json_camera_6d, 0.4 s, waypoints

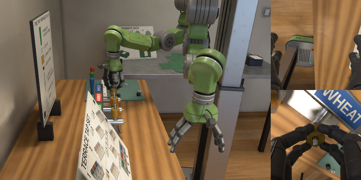R -110 -16 1297, -5 92 40, -72 -31 63, 4, tips 19 -9 145, 18 10 145, -18 14 145, -18 -16 146. L 183 168 802, -4 92 39, -100 -1 -8, 126, tips 18 74 147, 18 -74 147, -18 -74 147, -18 74 147. Base. Camera 648, 4 -92 -39
{"right": {"position": [-0.110, -0.016, 1.297], "rotation": [-0.697, 0.254, -0.671, -0.716, -0.308, 0.626], "gripper": 0.004, "thumb": [0.019, -0.009, 0.145], "index": [0.018, 0.010, 0.145], "middle": [-0.018, 0.014, 0.145], "ring": [-0.018, -0.016, 0.146]}, "left": {"position": [0.183, 0.168, 0.802], "rotation": [0.072, 0.392, -0.917, -0.996, -0.012, -0.083], "gripper": 0.126, "thumb": [0.018, 0.074, 0.147], "index": [0.018, -0.074, 0.147], "middle": [-0.018, -0.074, 0.147], "ring": [-0.018, 0.074, 0.147]}, "base": [0.000, 0.000, 0.000]}

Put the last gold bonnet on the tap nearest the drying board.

{"right": {"position": [-0.110, -0.015, 1.298], "rotation": [-0.916, 0.115, -0.384, -0.398, -0.377, 0.836], "gripper": 0.000, "thumb": [0.017, -0.001, 0.142], "index": [0.020, -0.006, 0.137], "middle": [-0.016, -0.008, 0.135], "ring": [-0.016, 0.009, 0.134]}, "left": {"position": [0.183, 0.168, 0.803], "rotation": [0.067, 0.389, -0.919, -0.997, -0.016, -0.079], "gripper": 0.126, "thumb": [0.018, 0.074, 0.147], "index": [0.018, -0.074, 0.147], "middle": [-0.018, -0.074, 0.147], "ring": [-0.018, 0.074, 0.147]}, "base": [0.000, 0.000, 0.000]}
